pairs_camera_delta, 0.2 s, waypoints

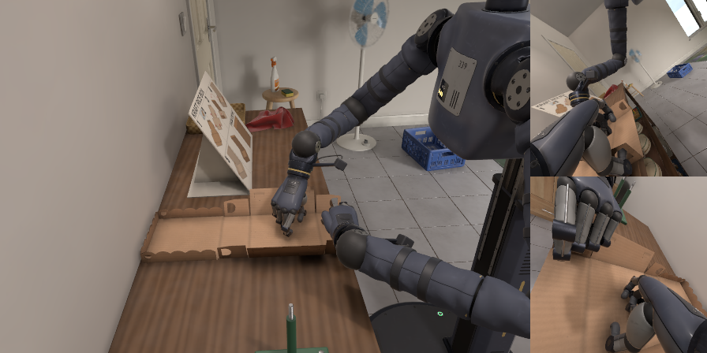R 77 137 1039, 5 86 51, -49 47 -74, 28, tips 16 17 106, 17 76 106, 6 43 74, -10 41 66, -22 39 60. L 186 137 957, 4 48 87, 3 87 -48, 29, tips 16 -17 107, 16 -78 108, 6 -44 75, -10 -40 66, -21 -39 60. Base. Camera 636, -5 -87 -50

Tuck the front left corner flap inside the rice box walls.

R: position x=+0 y=+3 z=+2 grip=+2 thumb thumb_x=+0 thumb_y=-1 thumb_z=+0 index index_x=-1 index_y=+2 index_z=+2 middle middle_x=+0 middle_y=+0 middle_z=+0 ring ring_x=+0 ring_y=+0 ring_z=+0 little little_x=+0 little_y=+0 little_z=+0 | L: position x=+0 y=-6 z=+8 rotation rx=-1.2 ry=+0.1 rz=+0.0 grip=-1 thumb thumb_x=+0 thumb_y=+0 thumb_z=+0 index index_x=+0 index_y=+0 index_z=+0 middle middle_x=+0 middle_y=+0 middle_z=+0 ring ring_x=+0 ring_y=+0 ring_z=+1 little little_x=+1 little_y=+0 little_z=+0 | base forward=+0 left=+0 turn_left=+0.0
